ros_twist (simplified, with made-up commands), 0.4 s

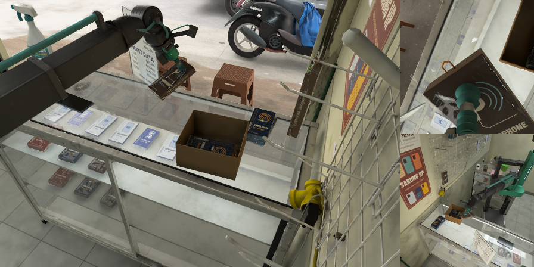R 729 -539 1137, 26 -43 -87, -94 -32 -12, 0. Camera -67 -646 1607, 73 4 -68, 7 -100 2

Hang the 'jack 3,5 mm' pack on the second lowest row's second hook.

twist: {linear: {x: -0.201, y: -0.031, z: 0.131}, angular: {x: -0.22, y: -0.28, z: -0.54}}
gripper: {position: 0.000}
